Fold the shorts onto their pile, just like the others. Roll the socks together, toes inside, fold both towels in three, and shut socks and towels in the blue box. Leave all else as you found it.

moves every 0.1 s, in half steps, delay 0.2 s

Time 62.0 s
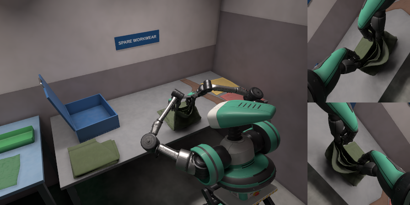C533 R558703551502600502429500571000t516556622i521570626m504567625r488562622l473565609e656679539 L530703537497600500502501400000t517444622i522430625m504438625r488440622l473438609e486697456

B528501500
B532501500
B534501500
B536501500
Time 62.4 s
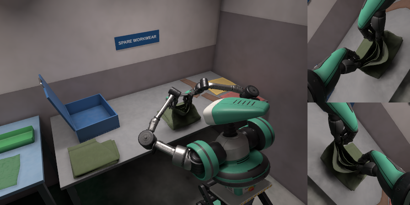C533 R553703562502600502429500571000t516556622i521570626m504567625r488562622l473565609e651679548 L524703548497600500502500400000t517444622i522430625m504438625r488440622l473438609e480697465

B536501500
B536501499
B534501499
L502498499 B531501500
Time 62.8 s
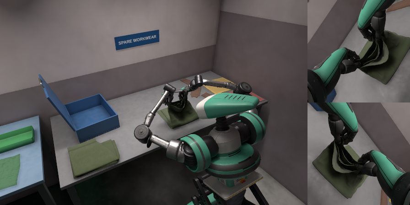C533 R546703573502600502429500571000t516556622i521570626m504567625r488562622l473565609e644679561 L518703559497600500502500400000t517444622i522430625m504438625r488440622l473438609e473697478

B527501500
B522501500
B517501500
B512500500
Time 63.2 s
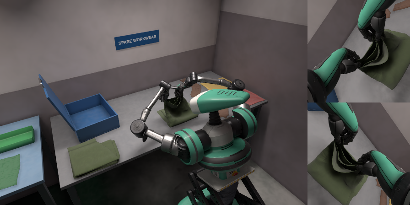C533 R540703584502600502429500571000t516556622i521570626m504567625r488562622l473565609e638679571 L512703570497600500502500400000t517444622i522430625m504438625r488440622l473438609e468697488

hold
hold
hold
hold
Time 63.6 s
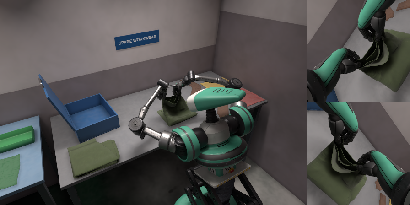C533 R539703588502600502429500571000t516556622i521570626m504567625r488562622l473565609e637679574 L511703574497600500502500400000t517444622i522430625m504438625r488440622l473438609e466697491

hold
hold
hold
hold
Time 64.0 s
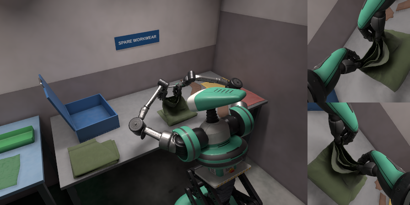C533 R539703587502600502429500571000t516556622i521570626m504567625r488562622l473565609e637679574 L511703574497600500502500400000t517444622i522430625m504438625r488440622l473438609e466697491

hold
hold
R497504507 L497506507
R495510513 L495512513
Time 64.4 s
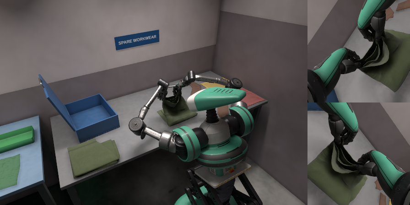C533 R539703587502600502429500571000t516556622i521570626m504567625r488562622l473565609e637679574 L511703574497600500502500400000t517444622i522430625m504438625r488440622l473438609e466697491

R491518521 L491518521
R487524527 L489522525500498500500
R486528532 L487526529
R486530535 L486530532500498500500
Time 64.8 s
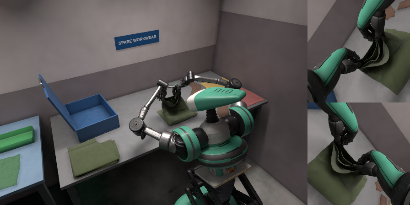C533 R537707592502600502429500571000t516556622i521570626m504567625r488562622l473565609e636680574 L509707578497600500502500400000t517444622i522430625m504438625r488440622l473438609e467698492

R486532535 L484532533500498500500
R483532534 L486534532
R484532533 L486534532501498502500
R486534532 L486534532
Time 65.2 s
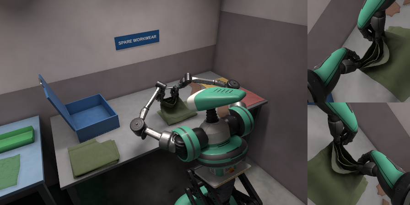C533 R534713598502600502429500571000t516556622i521570626m504567625r488562622l473565609e633684576 L506713584497600499503500400000t517444622i522430625m504438625r488440622l473438609e468701494

R488534531 L487534529500498500500
R487536529 L488534528500498500500
R485534530502500499500 L488536528
R487536529499500498500 L487538529500496500500
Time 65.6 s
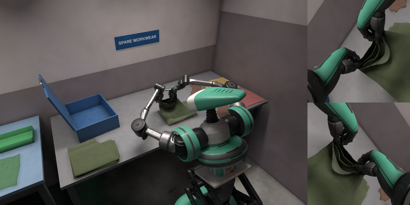C533 R530721606503600502429500571000t516556622i521570626m504567625r488562622l473565609e631687576 L503721591497600499505499400000t517444622i522430625m504438625r488440622l473438609e470704496

R487536529499500498500 L488538528497496500500
R488538528499500498500 L489538525
R488540528499500498500 L489540525497498500500e508506511
R488540528499500498500 L489540525497498500500
